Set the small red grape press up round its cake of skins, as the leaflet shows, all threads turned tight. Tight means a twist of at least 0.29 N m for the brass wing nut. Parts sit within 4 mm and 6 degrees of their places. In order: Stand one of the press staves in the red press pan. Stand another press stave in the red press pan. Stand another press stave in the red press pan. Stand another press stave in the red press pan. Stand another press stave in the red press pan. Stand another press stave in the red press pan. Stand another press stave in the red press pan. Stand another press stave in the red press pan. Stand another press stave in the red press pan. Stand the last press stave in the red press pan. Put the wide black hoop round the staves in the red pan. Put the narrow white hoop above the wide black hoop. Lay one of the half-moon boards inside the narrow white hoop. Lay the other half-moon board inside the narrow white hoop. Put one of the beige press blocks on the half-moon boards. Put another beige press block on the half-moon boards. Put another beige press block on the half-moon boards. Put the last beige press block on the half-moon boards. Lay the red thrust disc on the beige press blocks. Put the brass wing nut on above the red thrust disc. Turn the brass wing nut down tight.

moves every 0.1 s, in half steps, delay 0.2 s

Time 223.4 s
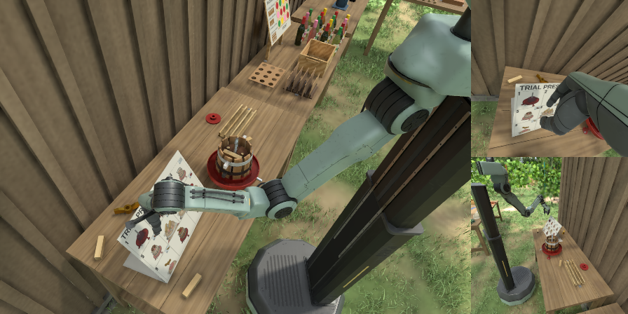C549 R455710350503598481445517582014t520533648i521579650m508552589r487548580e547683366

B519501533
R501500504 B515501527
B511501520
B506501511
R500498502 B503501503
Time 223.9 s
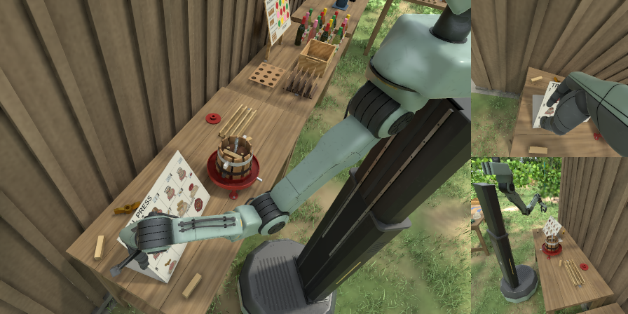C549 R451710328505598482435517574014t520533648i521579650m508552589r487548580e541684355

B504501494
B509500483
B516500471
R495504504 B522500460
R493504504 B526499450
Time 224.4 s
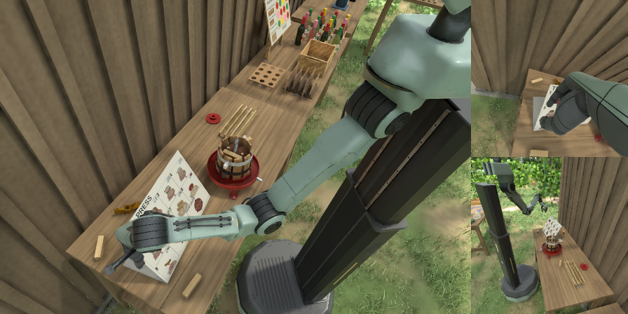C549 R447709333504598482437517576014t520533648i521579650m508552589r487548580e538684356

B530499442
B532499439
B533498436
R501500502 B534498434
B533498437
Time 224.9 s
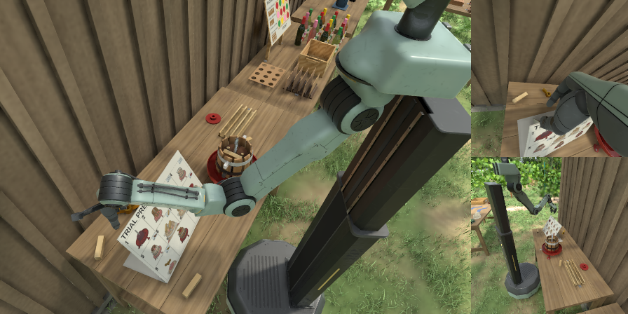C549 R423710365501598481453517587014t520533648i521579650m508552589r487548580e519684370

B531498442
B528498447
B524499456
R503496498 B518499466
B512499476
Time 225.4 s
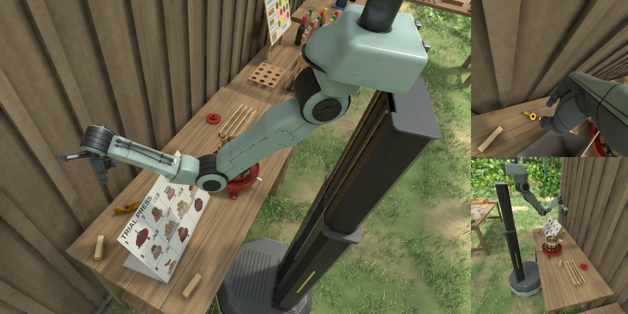C549 R404710409497598481474517595014t520533648i521579650m508552589r487548580e497684394

R502498496 B506499488
R503498494
hold
hold
hold
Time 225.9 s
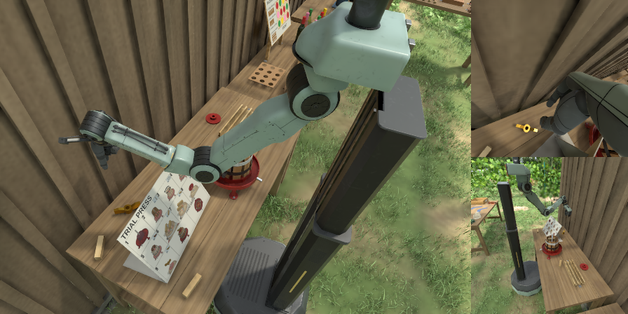C549 R402710418496598481479517596014t520533648i521579650m508552589r487548580e494684399

hold
hold
hold
B500500500
R500506500
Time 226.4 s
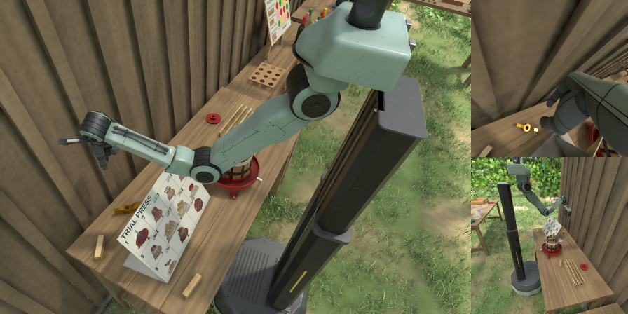C549 R402710418496598482478517596014t520533648i521579650m508552589r487548580e494684398

R500520500e500518500
R500536500e500536500
R500542500e500544500
R500540500e500542500
R500530500e497536500
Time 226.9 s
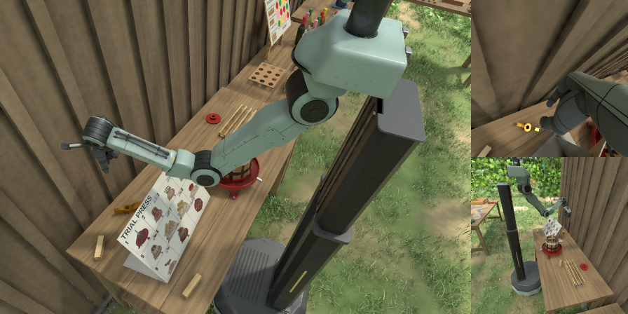C549 R402716418496598482478517596014t520533648i521579650m508552589r487548580e495688398

R500514500
hold
hold
hold
hold
